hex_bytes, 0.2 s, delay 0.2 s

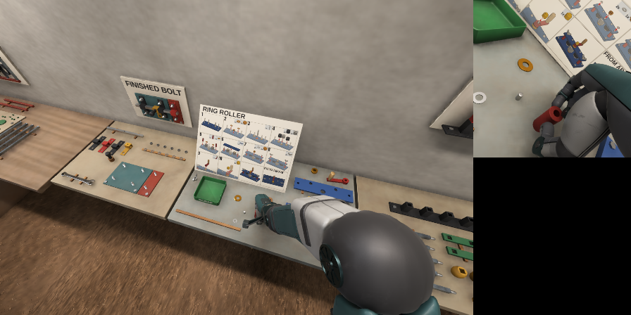R 80 747 361, -11 99 0, 0 0 100, 13, tips 17 27 106, 17 67 108, 6 44 74. Base. Head 66 49. Camera 773, 0 76 66, 100 0 0

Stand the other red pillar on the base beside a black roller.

800800800800800800F0180080080080D7E9802800800800800800800800800
